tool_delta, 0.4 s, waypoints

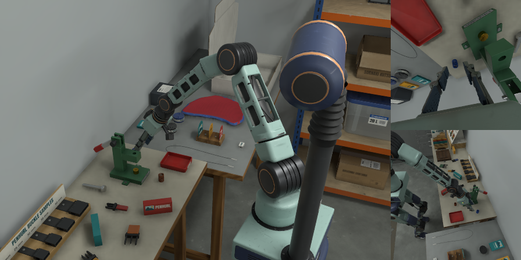R -199 1030 1396, -42 86 28, -56 -1 -83, 46. Base. Camera 1121, 0 57 82, 100 -1 0

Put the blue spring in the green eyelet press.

R486495546501499500500 B500500500
